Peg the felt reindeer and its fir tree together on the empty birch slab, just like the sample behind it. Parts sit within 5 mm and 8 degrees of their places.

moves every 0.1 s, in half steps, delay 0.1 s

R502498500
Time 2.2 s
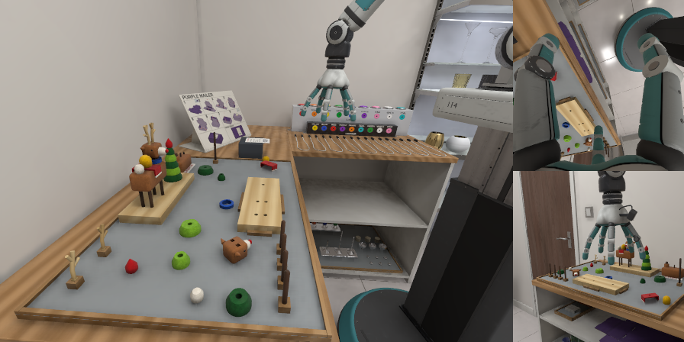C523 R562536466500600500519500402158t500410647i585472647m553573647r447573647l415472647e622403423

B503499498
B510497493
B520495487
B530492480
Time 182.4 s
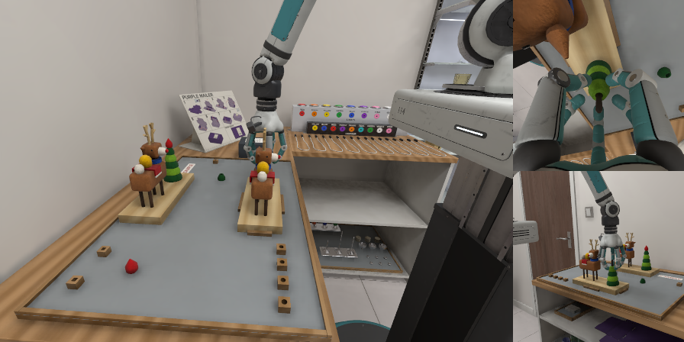C523 R504564424500600501481499598045t500470647i529491647m518525646r482525646l471490647e550416393

R511416533t500506498i491503496m495493497r505493497l509503496
R508412547t500501500i499500500m499499500r501499500l501500500
R492424562t500501500i498501500m499498500r501498500l502501500
R475448576t500498501i503499502m502502502r498502502l497499502
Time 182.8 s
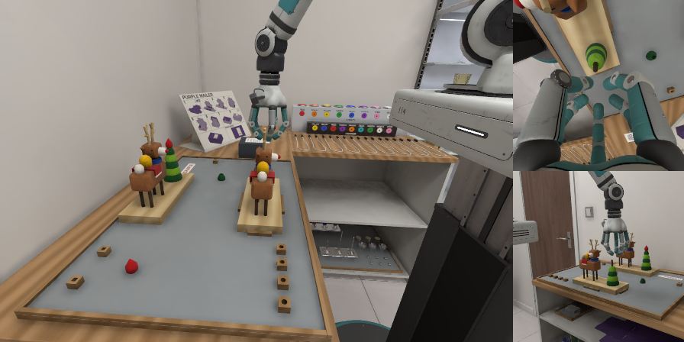C523 R505544434500600501481499598037t500473646i524492645m515521645r485521645l476492645e561408390

R452472580m501502501
R433488574
R418496557
R408500535500500500500
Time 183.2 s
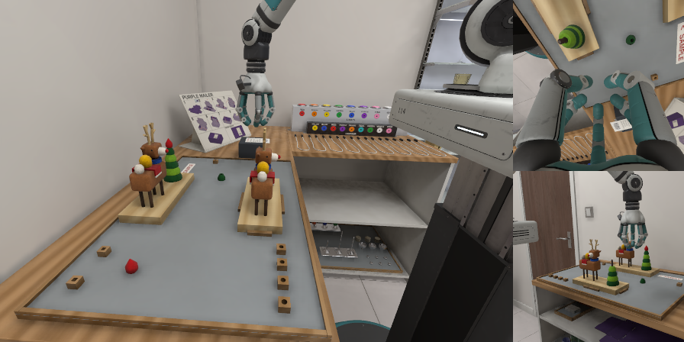C523 R493541448500600500482500598040t500472646i526492646m516522646r483522646l474492646e556413395

R406514513
R416540496
R435566488
R455586484500500502500
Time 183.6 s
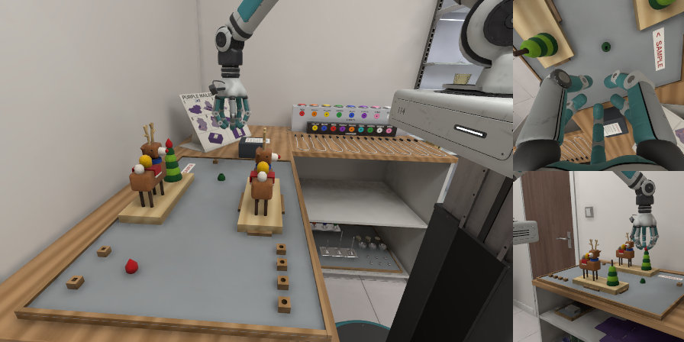C523 R474547450501600500481500598040t500472646i526492646m516523646r483522647l474492646e544426400

R472596479
R484600478
R490594479
R492586481
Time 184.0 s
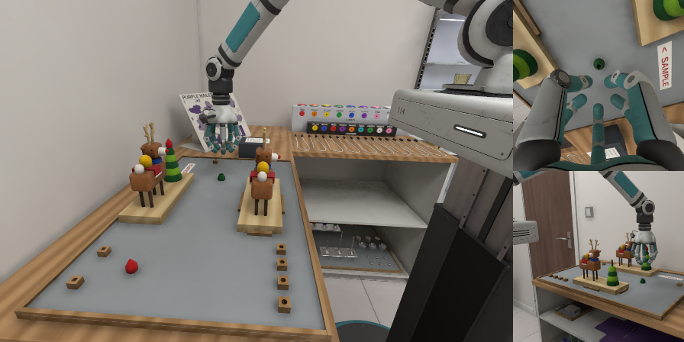C523 R468570446501600499481501598040t500472646i526492646m516523646r483522647l474492646e533442403

R495572485
R497556490
R501534494
R502514498
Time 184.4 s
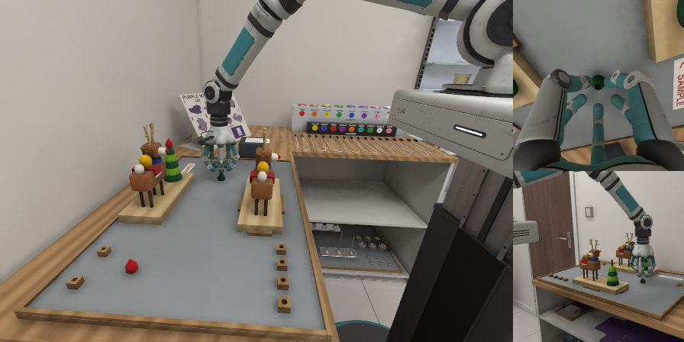C523 R466582443500600500481501598040t500472646i526492646m516523646r483522647l474492646e529449404

hold
hold
hold
R502506498
R504516498t500501500i499500500m499499500r501499500l501500500
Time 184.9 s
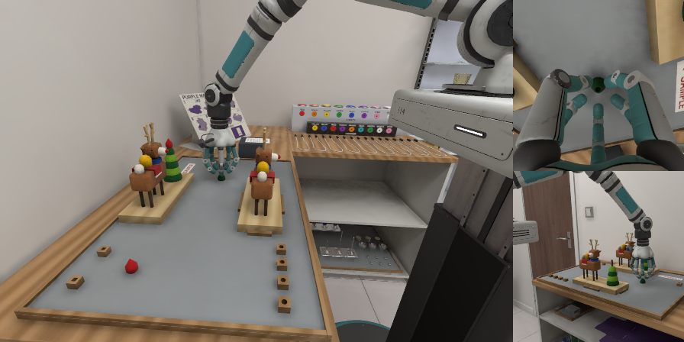C523 R466583444500600500481500598040t500472646i526492646m516523646r483522647l474492646e529450404

R504528500i498500499m499498499r502498499l502501499
R502532500t500504498i494502497m496494497r504494497l507502497
R502524500t500502500i498501500m499498500r501498500l502501500
Rt500503501i498501501m499498501r502498501l502501501
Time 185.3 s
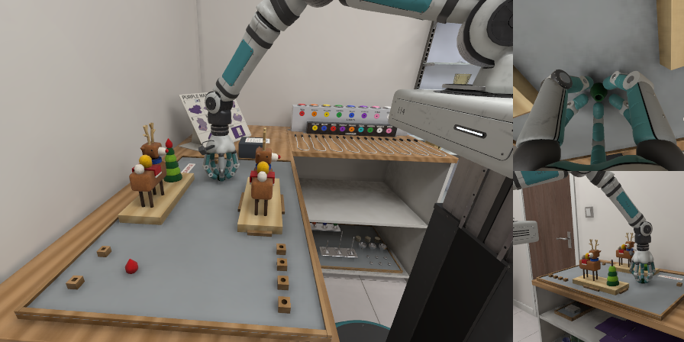C523 R467590444500600500481500598032t500475645i522493645m514519645r486519645l478493645e527455405

R502500498m499499502r501499502l501500502
Rt500504501i497501501m498497501r502497501l503501501
Rt500505500i496501500m497496500r503496500l504501500
Rt500506500i496501500m497496500r503495500l505502500
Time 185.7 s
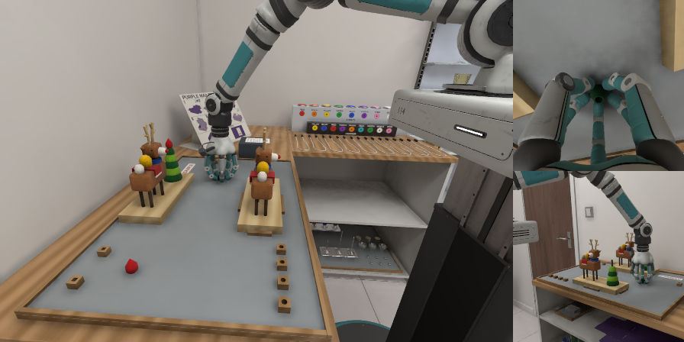C523 R467590444500600500481500598029t500478647i521493647m513518647r487518647l479493647e527455405

Rt500506500i495501500m497496500r504495500l505502500
R502496498t500500499i499500500m500499500r502497500l501500500
R502482498t500505497i494502497m496494496r505494496l506502496
R502460498t500509495i489504493m492489492r508489492l512503493
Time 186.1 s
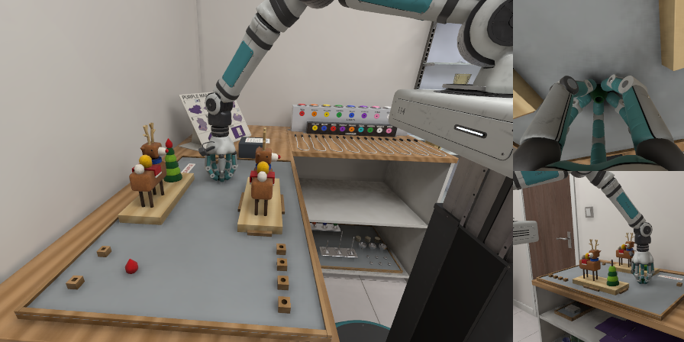C523 R467590444500600500481500598024t500480647i519494647m512517648r488516648l481494648e528455405

R502434500t500512494i485505491m489486490r510487490l515505491
R504420498m490487491
R515412491m491488492r509488492
R530412483
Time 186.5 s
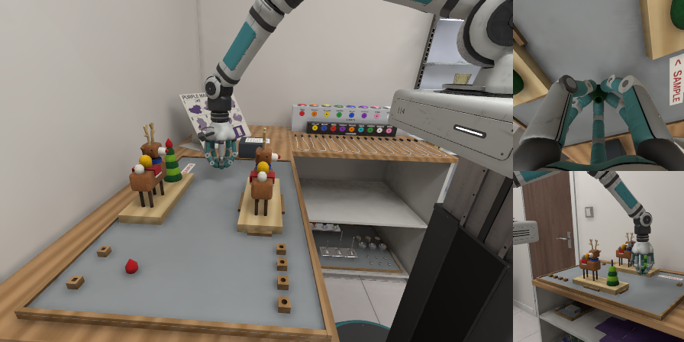C523 R467576443500600500481500598021t500481647i518494646m511515646r489515646l483494646e530446403

R551422473
R568434462
R576444457
R578448457
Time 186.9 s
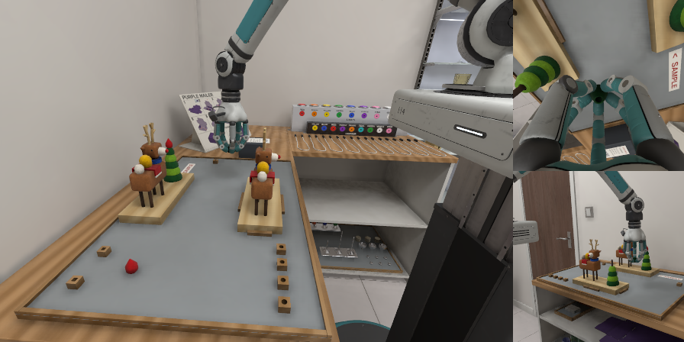C523 R481559436500600500481500598021t500481647i518494646m511515646r489515647l483494646e542425396

R580452457
R581458455
R576468459
R566482464
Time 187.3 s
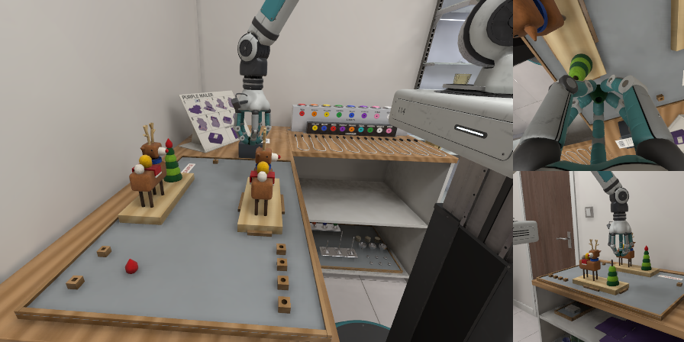C523 R498550427499600500481500598021t500481647i518494646m511515646r489515647l483494646e555411389

R544504476
R523522486
R511520495
Rr508488492l514504493
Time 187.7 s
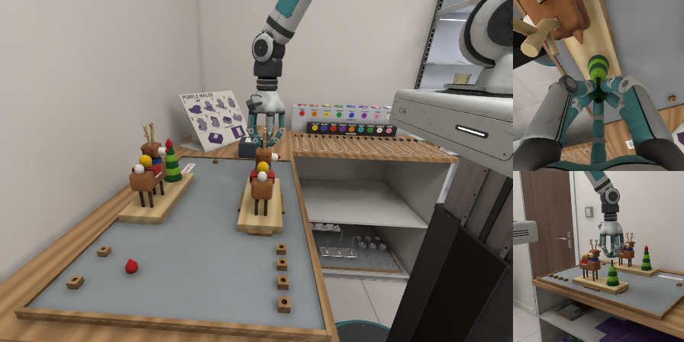C523 R504553423500600500481500598021t500481647i518494646m511515646r489515647l483494646e556410388

hold
hold
R502500498
R500506498
R500512498
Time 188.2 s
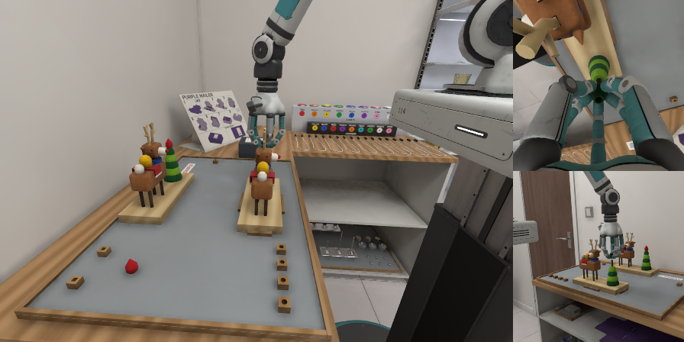C523 R504553423500600500481500598021t500481647i518494646m511515646r489515647l483494646e556410388

R502514498
R502516500
R504518500
R504520502
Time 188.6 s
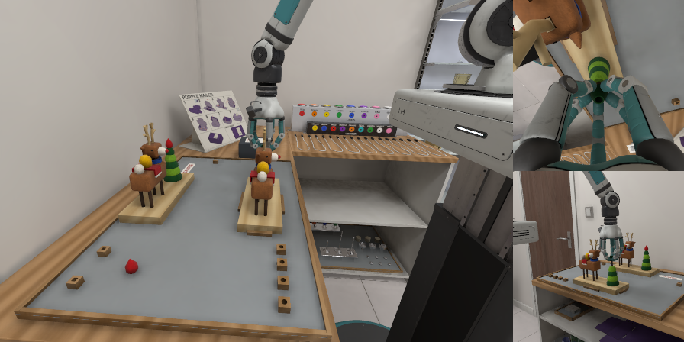C523 R504556423500600500481500598021t500481647i518494646m511515646r489515647l483494646e554412389

R504520502
R502520502
R502518502
hold
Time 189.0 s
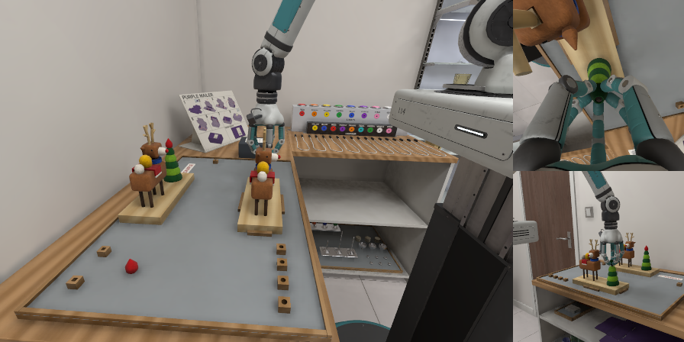C523 R504561423500600500481500598021t500481647i518494646m511515646r489515647l483494646e552414391

R504502500
hold
hold
Rt500509495i489504494m493491494r506491494l511503494
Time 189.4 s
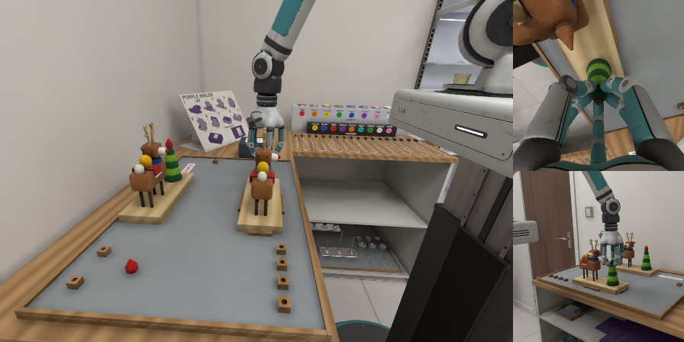C523 R504562424500600500481500598021t500481647i518494646m511515646r489515647l483494646e551415392

Rt500503498i496501498m498497498r502497498l504501498
Rt500499500i501500500m501500500r500501500l499500500
hold
Rt500499500i501500500m500501500r500501500
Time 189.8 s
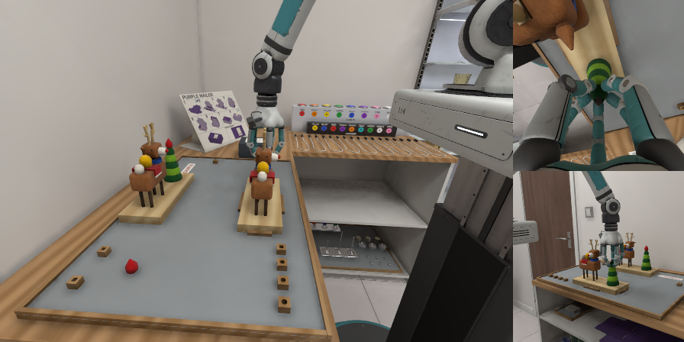C523 R504562424500600500481500598025t500480647i520494646m512516647r488516647l481494647e551415392

Rt500499500i501500500m500501500r499500500l499500500
Rt500497500i503499500m501502500r498502500l497499500
Rt500494500i506498500m504505500r496505500l493498500
Ri505498500m503504500l495498500
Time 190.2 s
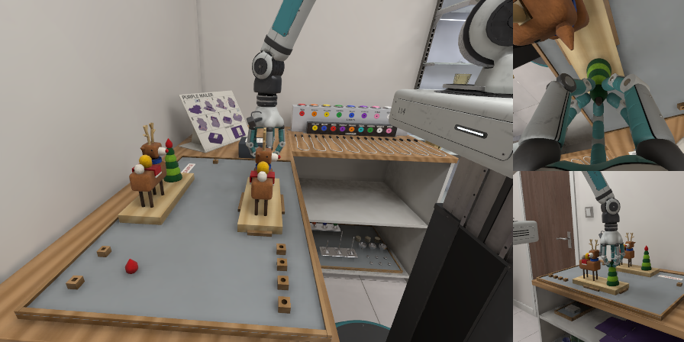C523 R504562424500600500481500598028t500478647i521493646m513518647r487517647l479493647e551415392

Ri503499500
Rr499501500
hold
R502496498
R502478498
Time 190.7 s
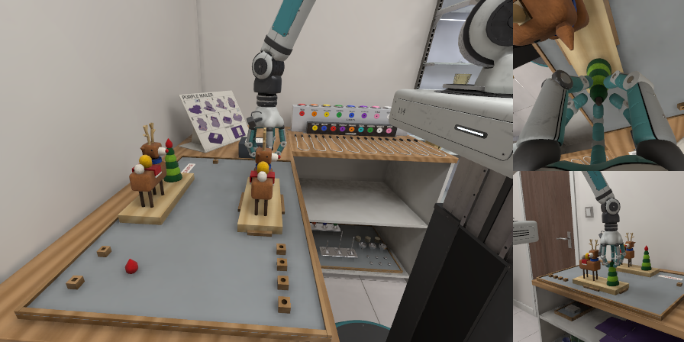C523 R504562424500600500481500598037t500473647i525492646m516521647r484521647l475492647e551415392

R500454500t500502500i499500500m499499500r501499500l501501500
R493432505t500503499i497501499m497496498r503496498l504502498
R481424508t500507497i492503497m494492496r506492496l509503496
R448440497t500501500i499500500m500500501r501500500l500500501
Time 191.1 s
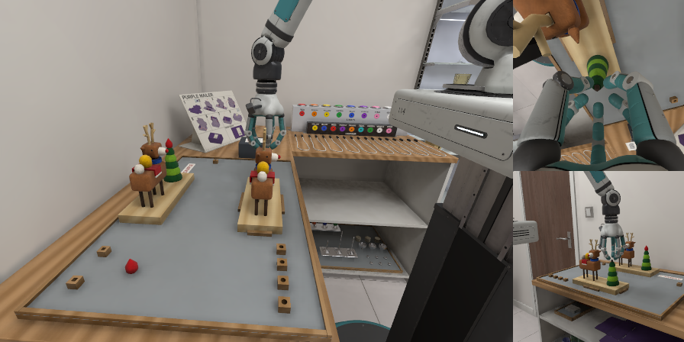C523 R503552424500600500481500598032t500475646i524492646m514519646r486519646l477493646e556411389

R420468478500498500500t500498501m502502501r499502501l497499501
R408492457m503504502
R411506441
R418514432
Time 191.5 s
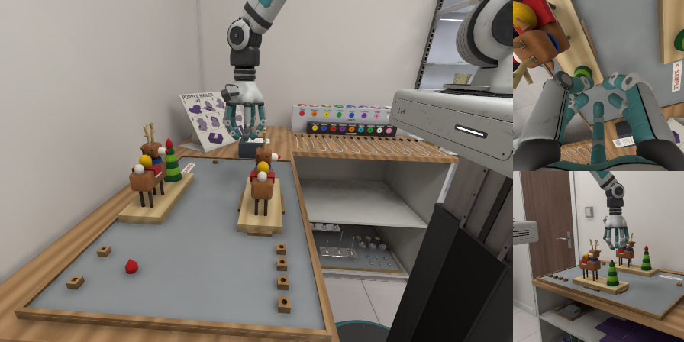C523 R486546418500600500481500598033t500475647i523492646m514520646r486519646l477493646e552412385

R422518428
R427520425
R429520423
R429520421
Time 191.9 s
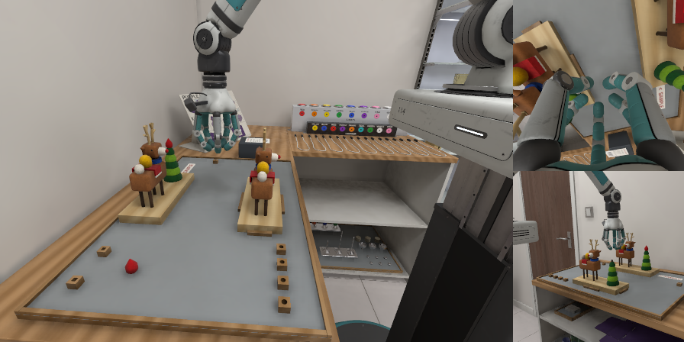C523 R469550402501600500481500598034t500475647i523492646m515520647r486520646l476492646e542418380

R433520419
R438520416
R440520414
R444520412
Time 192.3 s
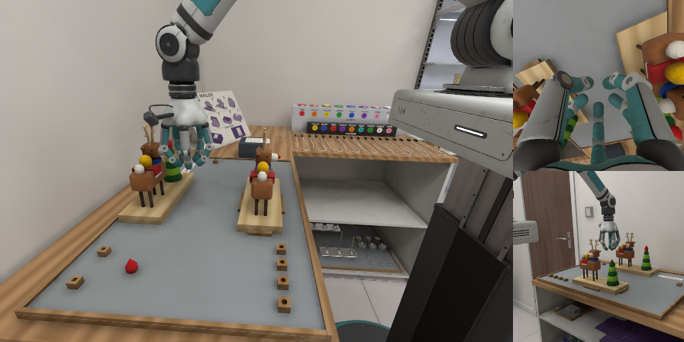C523 R454555384500600500481500598034t500475647i523492646m515520647r486520646l476492646e532425372

R448520411
R451520407500500502500
R455520405
R459522404
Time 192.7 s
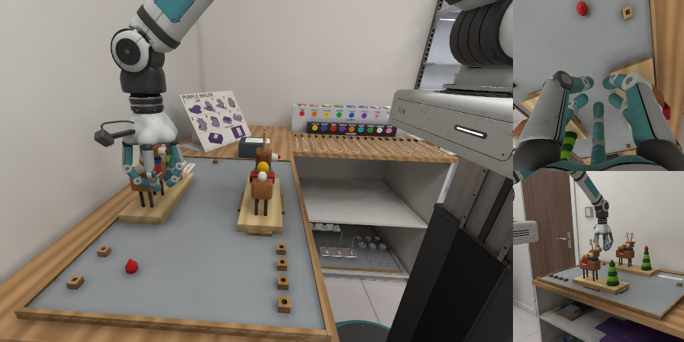C523 R443560364500600501481499598034t500475647i523492646m515520647r486520646l476492646e525434363

R463526404
R473534405
R486542410
R508552434
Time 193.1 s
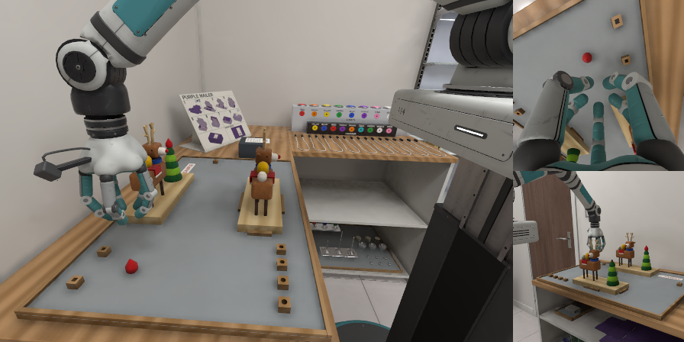C523 R435568341500600501481499598034t500475647i523492646m515520647r486520646l476492646e518446350

R524560462
R519556486
R508546499
R502526502
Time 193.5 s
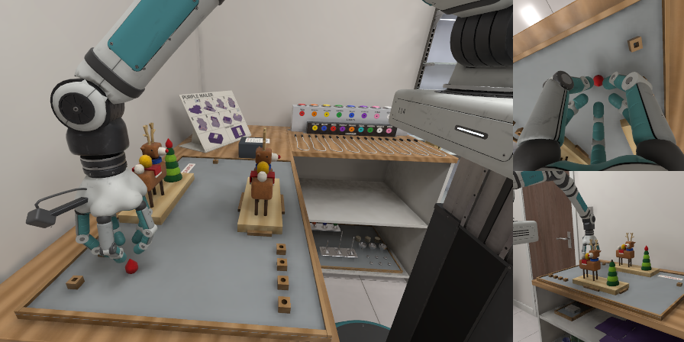C523 R438580335500600501481499598034t500475647i523492646m515520647r486520646l476492646e516452347

R502508502
hold
hold
R502496502
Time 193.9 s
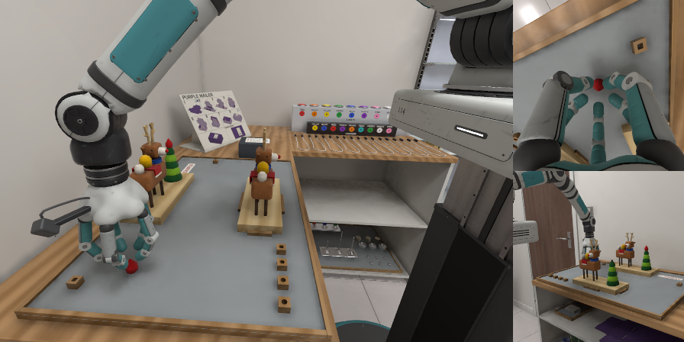C523 R438581335500600500481500598034t500475647i523492646m515520647r486520646l476492646e516453347

hold
R502496504
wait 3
R504506504
R506516505500502498500
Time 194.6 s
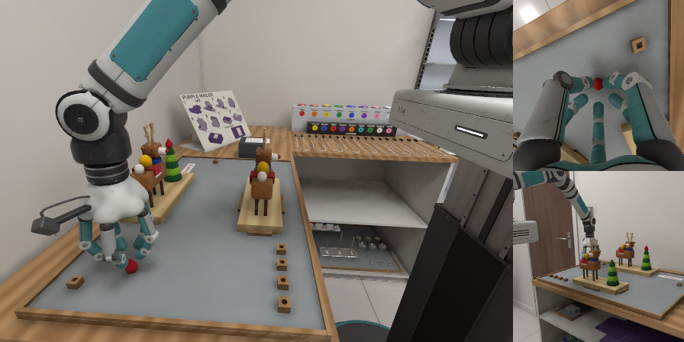C523 R438581335500600500481500598034t500475647i523492646m515520647r486520646l476492646e516453347

R506522505
R504524502t500502500i499500500m499499500r501499500l501500500
R502526502r500499500
R502526502t500505498i495502498m496495497r503495498l505502498
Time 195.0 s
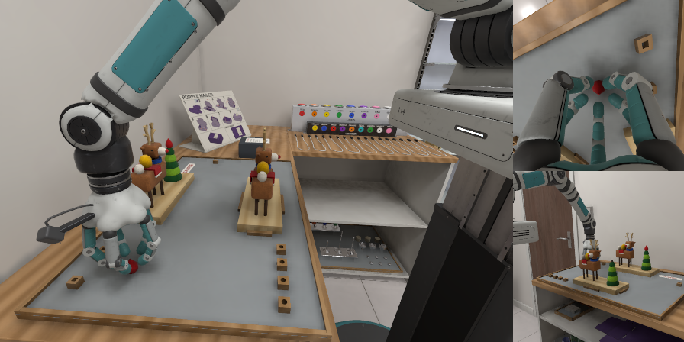C523 R439586336501600500482500598033t500475647i523492646m515520647r486519646l476492646e515456347

R502516502t500501500i500501500m499499500r500499500l500500501
R504506502t500504501i497501501m498497501r502498501l503501501
R502500500t500503501i498501501m499498501r502498501l502501501
Rt500505500i497501500m497496500l505501500
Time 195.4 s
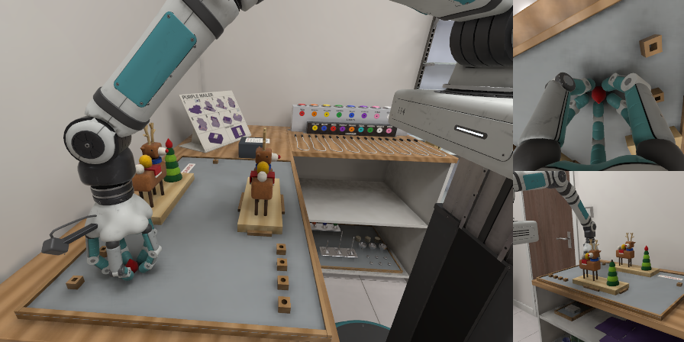C523 R439590336501600500482500598026t500479647i521493646m512517647r487517647l478493647e514459347

Rt500506500i495502500m497496500r503496500l505502500
Rt500505500m497496500r503496500l505501500
Rt500500499i496501501m500500499r503496500l505502500
R502496504i499500500m500500499r500500499l506502500
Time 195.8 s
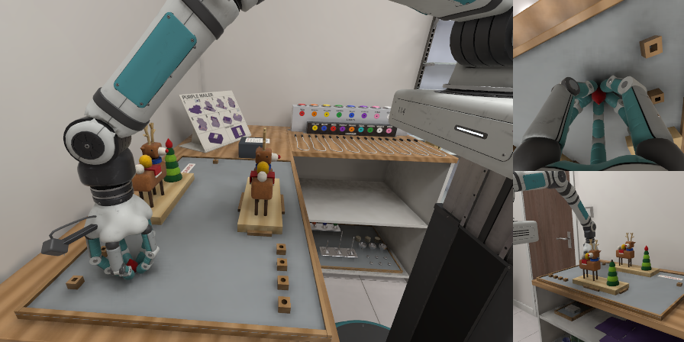C523 R438590336501600500482500598019t500483648i517495647m510515648r489514648l483495647e514459347

R495482510t500508497i493502496m495493496r505494496l506502497
R488464519t500513494i486504491m490487492r509488491l513504491
R488450541t500514494i483505490m489484490r511485490l515505489
R498448564l515505490
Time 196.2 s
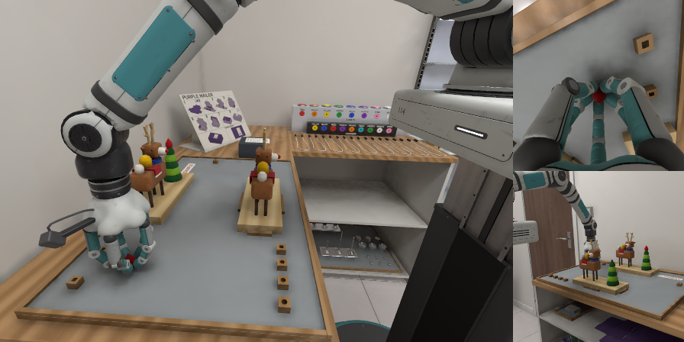C523 R436585339500600500482500598017t500485647i516496646m509514647r490513647l485495647e515456350

R512450584t500513493
R528454591r511486490l515506491
R537456594m490484490
R543460593t500514492l515506490
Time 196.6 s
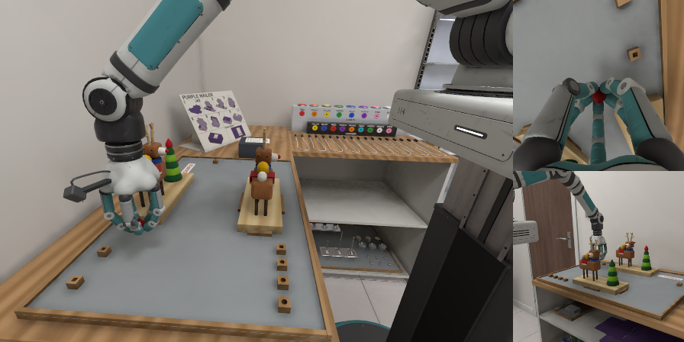C523 R439576354500600500482500598016t500485647i516496646m509514646r490513646l485495646e517448357

R548462591i483504490m490483489r512485489
R550464591m489483489l516507490
R554464589m489483488
R556464588
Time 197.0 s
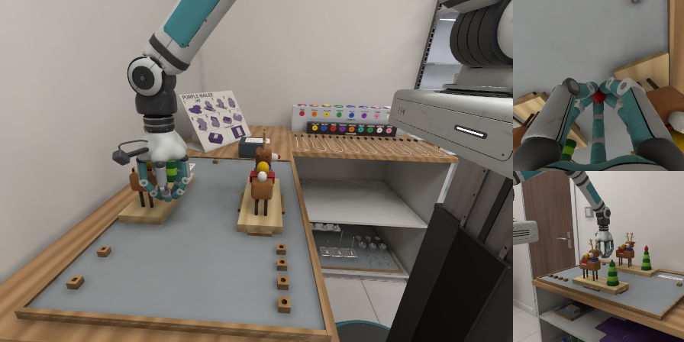C523 R448568373500600500482500598016t500485647i516496646m509514647r490513646l486495646e523437367

R558464584
R562464582
R565464578
R567464577
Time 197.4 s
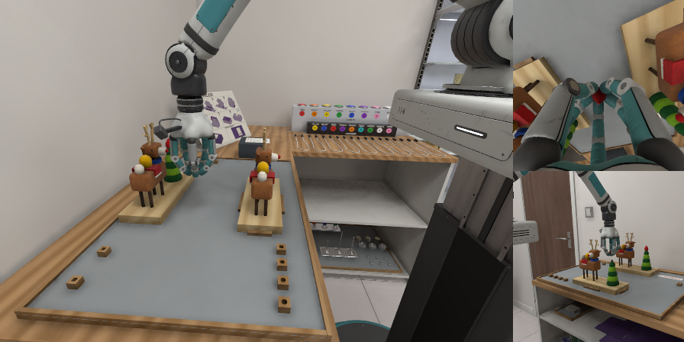C523 R460561392500600500482500598016t500485647i516496646m509514647r490513646l485495646e532427375

R571464575
R573464573t500515492i483503491m489482488l515507491
R576466569
R578468568
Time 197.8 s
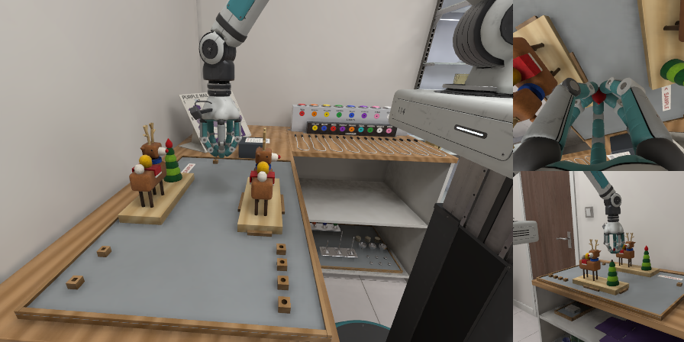C523 R475553408500600500482500598016t500485647i515496646m509514647r490513646l485495646e542418382

R582470566
R583476560
R580490542
R574506523
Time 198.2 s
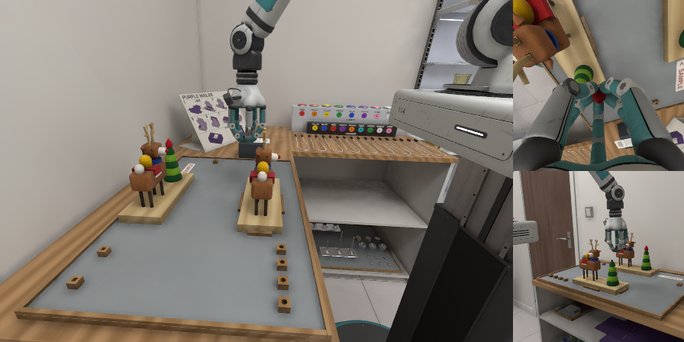C523 R492547422500600500482500598016t500485647i515495647m509514647r490513646l485496646e553411386

R554522503
R531528491t499516491l515506491
R515520489
hold
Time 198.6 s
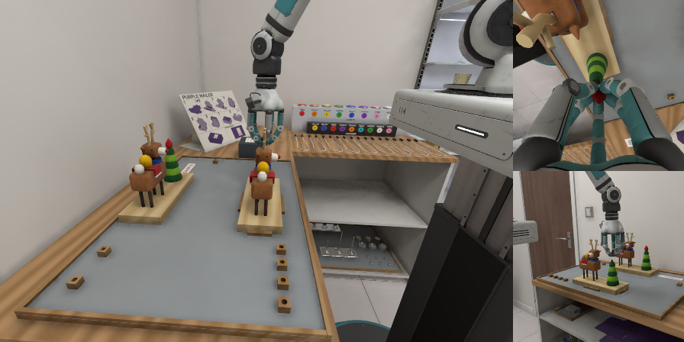C523 R504552424500600500482500598016t500485647i515495647m509514647r490513646l485495646e557410388

hold
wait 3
R500500498t499516490i484503490m488482487l514506491
hold
hold
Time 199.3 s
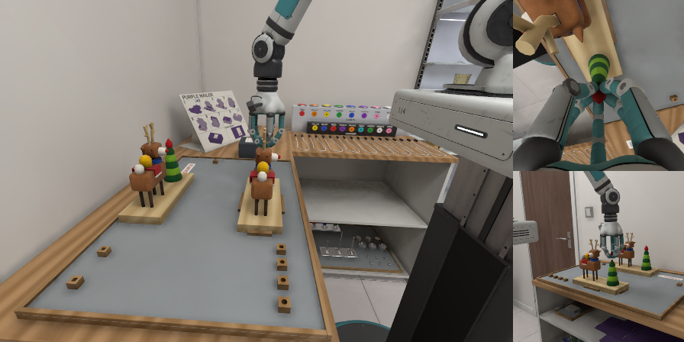C523 R504552424501600500482500598016t500485647i515495646m509514647r490513646l485495646e557410388

hold
R504502500500500502500t499516491i485503492l514506492
R504506500
R502512498
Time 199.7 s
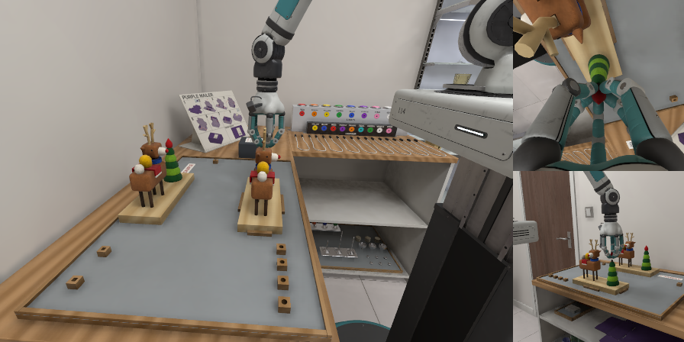C523 R504553424500600500482500598016t500485647i515496646m509514647r490513647l485495646e556410388

R502514498
R502514498
R502512500t499516490l513507492
hold
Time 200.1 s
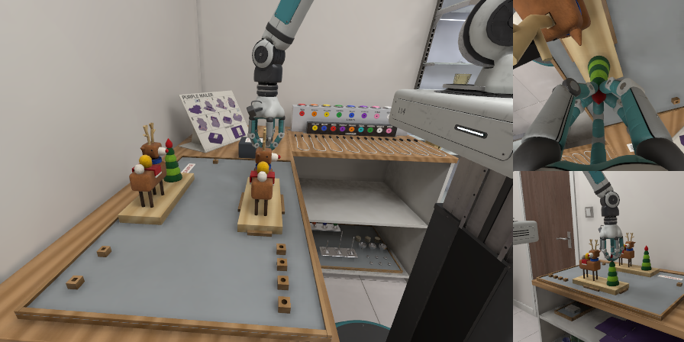C523 R504556423500600500482500598016t500485647i515495646m509514647r490513646l485495647e555411389

hold
hold
Rt499513493i489502494m491486490r509488492l510505494
Rt500504498i496501498m497495497r503496498l503502498
Rt500499500i501500500m500501500r500501500l499500500
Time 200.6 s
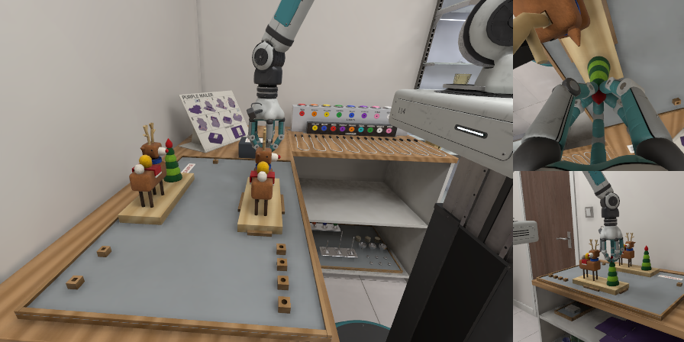C523 R504557423500600500482500598017t500485647i516496647m509514647r490514647l485496647e554412390

hold
Rt500499500m501500500r500500499
Ri500499499m500500499r500500499l499500499
Rt500497499i503499499m502502499r498502499l497499499
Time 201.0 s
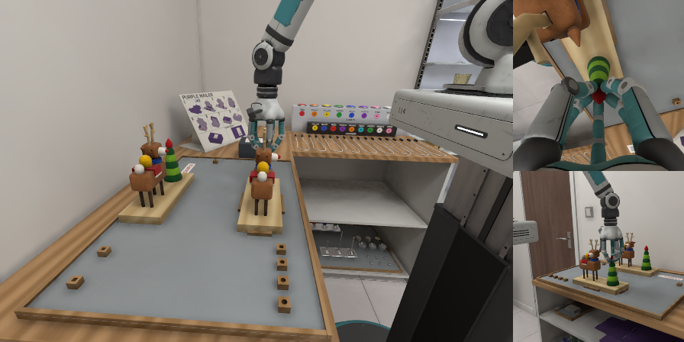C523 R504557423500600500482500598020t500483647i517495647m510516647r489515647l483495647e554412390

Rt500492499i507497499m504505499r496505499l493498499
Rt500492500i506497500m504505500r496505500l494498500
Rt500495501i503498501m503502501r498503501l496498501
R502494500
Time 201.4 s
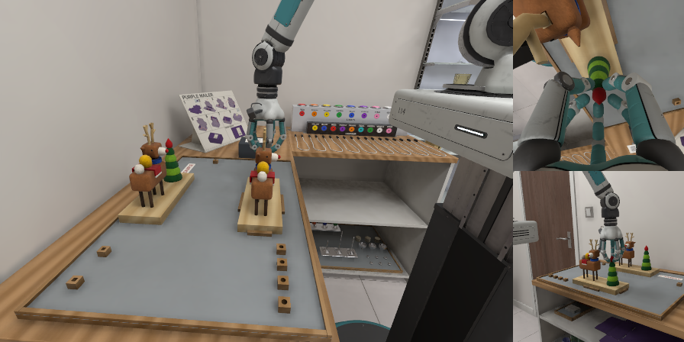C523 R504557423500600500482500598032t500476646i523493646m514520646r486519646l478493646e554412390

R502476500m500499500
R506456501t500499500i502500500m501501500r499501500l498499500
R523442508t500495500i505498500m503504500r497504500l495498500
R546440518t500492500i508497500m505507500r495507500l492497500
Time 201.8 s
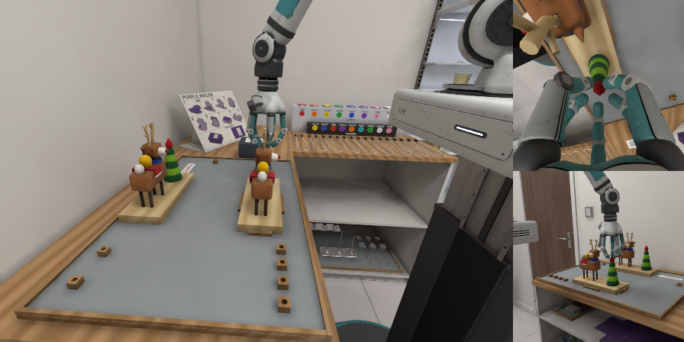C523 R506549424500600500481500598036t500474647i524492647m515521647r485521647l475492647e560408387

R575456531t500490500i510497500m506509500r494509500l490497500
R595476539t500489500i511497500m507509500r493510500l489497500
R597488541t500489500i512496500m507510500r493510500l489496500
R587494536t500492500i509497500l491497500
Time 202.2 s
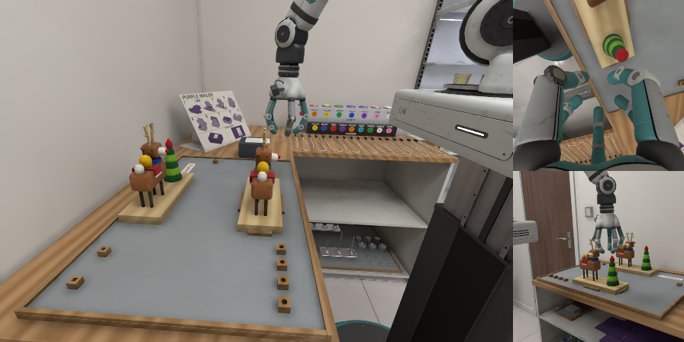C523 R521542431499600500482500598058t500463647i535489647m522530647r478530647l465489647e569403386

R570496529
R550496521
R527498511
R510498505
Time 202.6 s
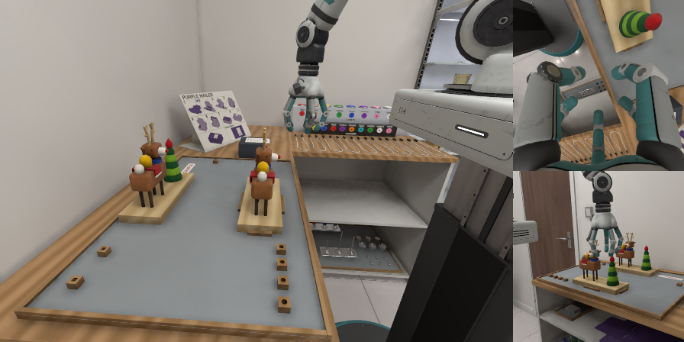C523 R534542437499600500482500598071t500457647i542486647m525535647r474535647l458486647e576401386

hold
hold
hold
hold
